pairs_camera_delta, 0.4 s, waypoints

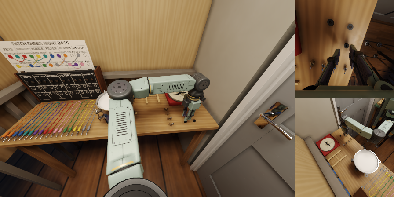R 241 110 621, -1 78 63, 28 61 -74, 27. Head -16 39. Camera 533, 0 -78 -63

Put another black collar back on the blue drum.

position x=+7 y=+5 z=+0 rotation rx=+0.0 ry=+0.6 rz=+0.0 | head pan=+0.2 tilt=+0.0
